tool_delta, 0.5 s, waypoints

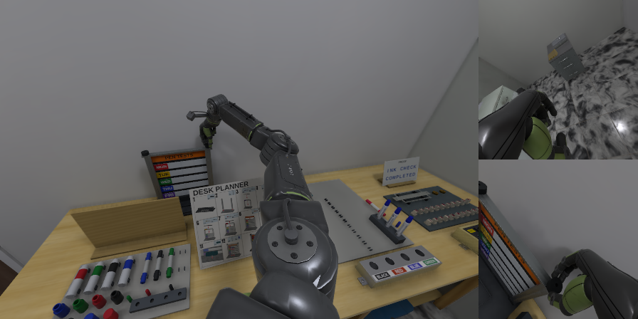R -144 354 719, 2 100 0, -56 1 83, 22, tips 14 29 124, 24 65 125, 6 65 125, -10 40 60, -21 39 54. L -684 330 -408, 3 100 1, 90 -4 43, 19, tips 17 -23 106, 17 -71 108, 6 -44 74, -10 -40 66, -21 -39 60. Base. Head -66 31. Camera 681, 0 52 85, 100 0 0

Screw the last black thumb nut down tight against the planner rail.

R501502500501500617485t503523492i498490497m499488495r499502497l500501498 L500500500500500500501t500500500m500500499r500499499l500500500 B500500500 E501500
